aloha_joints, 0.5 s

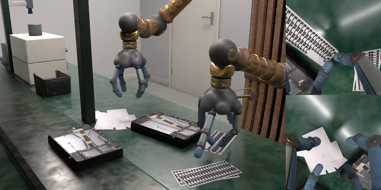R joints 66 46 -95 109 47 -100 -48, 581 -267 106, 0 0 -100, 0 100 0, 89, tips 0 -55 179, 54 0 179, 0 54 179, -54 0 179. L joints 8 5 -14 107 2 -111 -62, 558 195 42, 0 -1 -100, -37 93 -1, 11, tips 0 15 179, 146 0 157, 0 -15 179, -146 0 157. Torso joints 440. Camera 1280 827 478, -55 -79 -29, -82 57 -1
[0.144, 0.079, -0.244, 1.866, 0.036, -1.935, -1.079, 0.06, 0.000, 0.015, 0.179, 0.146, 0.000, 0.157, 0.000, -0.015, 0.179, -0.146, 0.000, 0.157, 1.146, 0.811, -1.652, 1.909, 0.823, -1.743, -0.843, 0.46, 0.000, -0.055, 0.179, 0.054, 0.000, 0.179, 0.000, 0.054, 0.179, -0.054, 0.000, 0.179, 0.440]

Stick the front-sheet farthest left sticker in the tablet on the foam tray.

[0.135, 0.081, -0.256, 1.816, 0.018, -1.894, -1.109, 0.05, 0.000, 0.015, 0.178, 0.147, 0.000, 0.156, 0.000, -0.015, 0.178, -0.147, 0.000, 0.157, 1.146, 0.811, -1.652, 1.909, 0.823, -1.743, -0.843, 0.46, 0.000, -0.055, 0.179, 0.055, 0.000, 0.179, 0.000, 0.055, 0.179, -0.055, 0.000, 0.179, 0.440]
